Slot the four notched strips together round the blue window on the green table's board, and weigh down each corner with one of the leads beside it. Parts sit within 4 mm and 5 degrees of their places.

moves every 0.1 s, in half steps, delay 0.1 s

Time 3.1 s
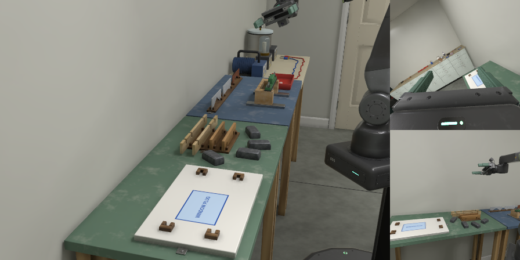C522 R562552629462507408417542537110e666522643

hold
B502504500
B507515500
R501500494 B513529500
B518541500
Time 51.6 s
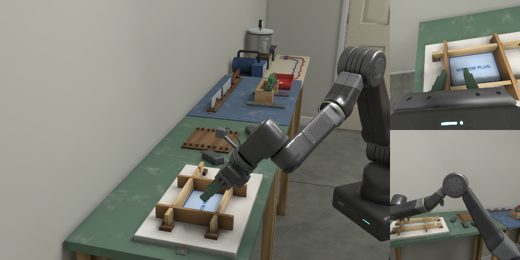C522 R511648518438576517535507593062e617570558

R547480608469530507540
R541490609463536508529
R538496605461540508500
R536500604460540506500
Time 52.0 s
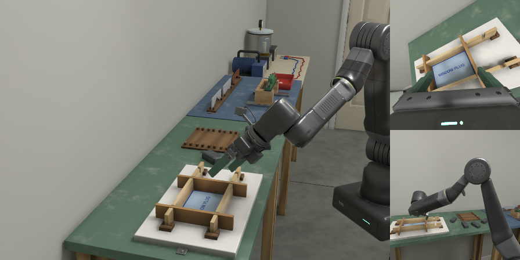C522 R521645542437576513556534576110e627558575

R536500602462540506500
R536500602462540506500
R536500604460538506500
R536500604460538506500
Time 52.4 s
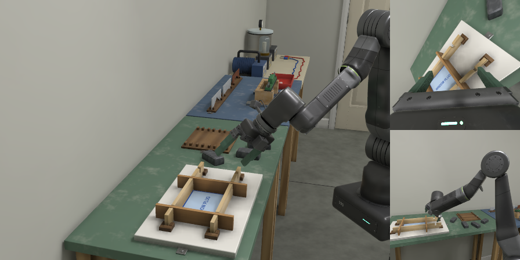C522 R529646565436577509572555542110e637552588

R536500602462540504500
R536500602462540502500
R536500602460540502500
R536500602460540502500
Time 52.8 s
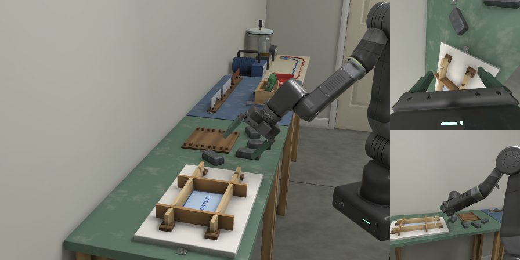C522 R537646587436577504577564500110e647548598

R536500602462538502500
R536500602464538500500
R536500602462540500500
R534500602462540500500
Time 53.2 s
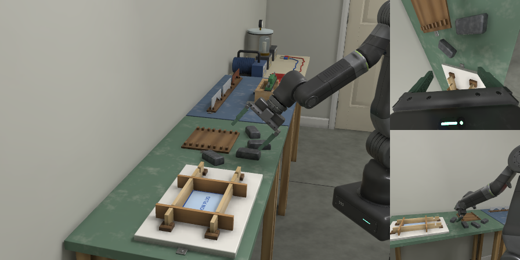C522 R545646610436577500570558458110e657547603

R534500604461540498500
R536500602461540496500
R536500600463538496500
R534500600463538496500
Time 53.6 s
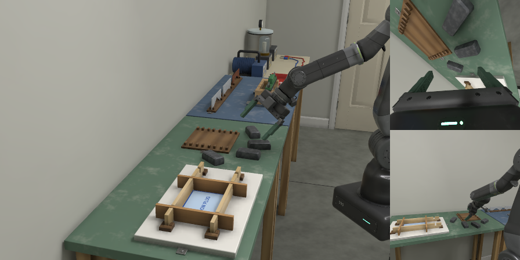C522 R553646633436577496552539424110e660547605

R534500602461538496500
R534502604461538496500
R537504610465536493500
R538504614471530494500
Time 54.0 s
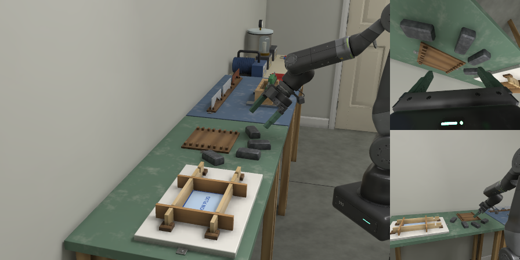C522 R561647657437577491528512405110e655547610

R534510614479522495500
R529518609487516496500
R516528580494508499500
R501532548
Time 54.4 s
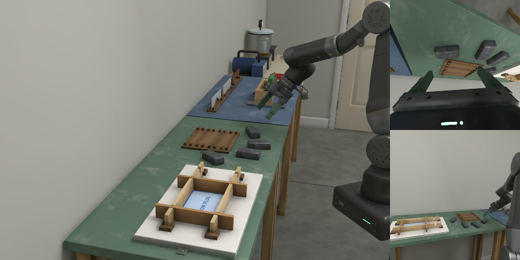C522 R567651679437577490516499401110e647550623

R495524521
R494512503
R497506496
hold
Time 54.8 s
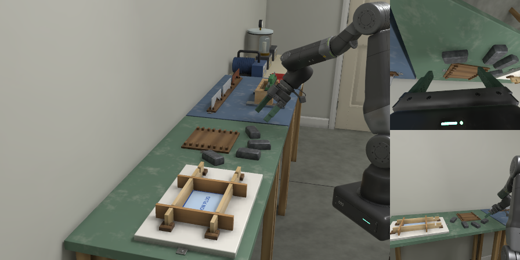C522 R566655682437577490516500401110e644551627

hold
R500498498
hold
hold
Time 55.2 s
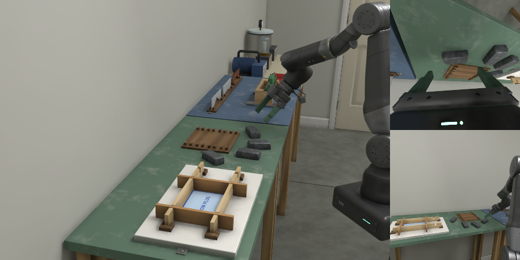C522 R566655682437577490516500401110e644551627

R499498496
R499500494
hold
hold
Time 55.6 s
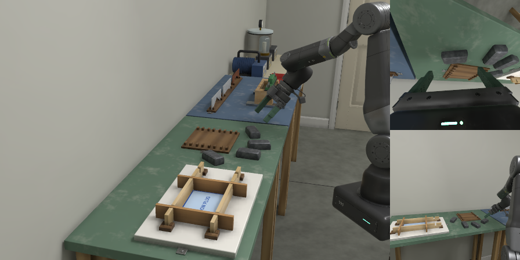C522 R565655682437577490516500401110e644551626

R489522496
R476548491
R471558492
R471554492
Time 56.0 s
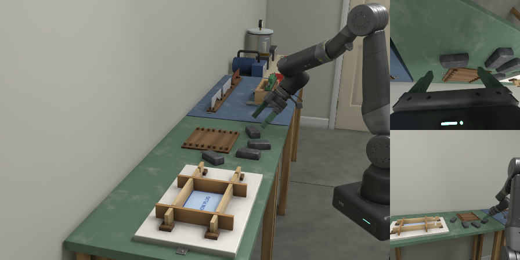C522 R561663681437577490516500401110e638554631

R477542493
R485530494500500500460
R492518499502500500460
R494510503502502500460
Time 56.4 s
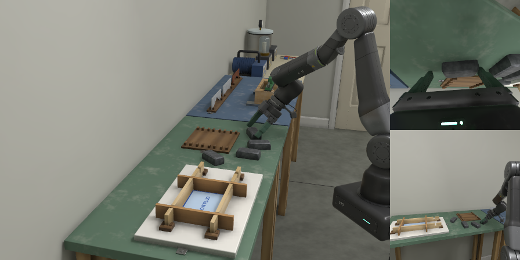C522 R557671679437577489516499401108e632556635

R497504507502502500460
R496500515504502501460
R498500514504502501490
R498498514502502502490
